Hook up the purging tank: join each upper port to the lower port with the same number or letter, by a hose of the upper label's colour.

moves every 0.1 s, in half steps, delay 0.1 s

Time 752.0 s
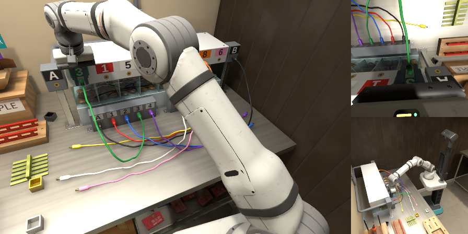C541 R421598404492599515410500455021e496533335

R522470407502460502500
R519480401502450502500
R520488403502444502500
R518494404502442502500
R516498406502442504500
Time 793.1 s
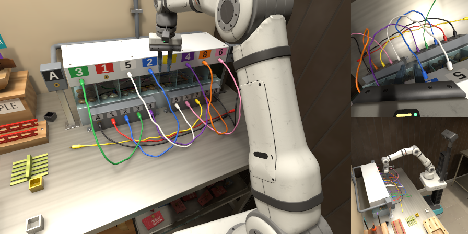C541 R493591425499600498401499488021e532517341

R619500521500544500500
R617502521500546498500
R615500521502546498500
R617500521502546498500
R619500521500546498500
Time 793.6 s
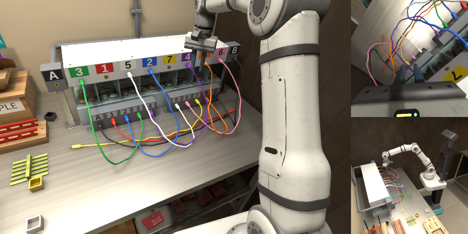C541 R528591432499600499406499534021e545514342

R619500521500544500500
R619504521502542500500
R619508521502542498500
R617520521500540498500
R615538521500538498500
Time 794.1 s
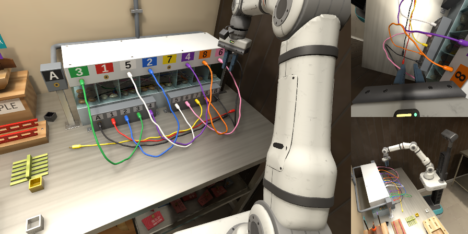C541 R561592438499600501428499569021e558517346

R600566517500534498500
R580588514502528498500
R550612509502516498500
R524624505500506500500
R504628502
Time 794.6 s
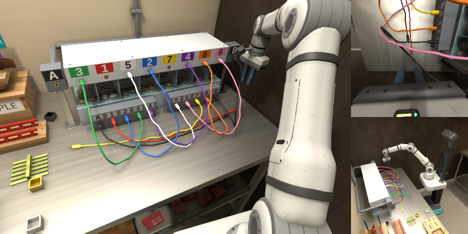C541 R585612443500600501450499586021e569525354

R492622500
R482602500
R476578501
R474548501
R474524501
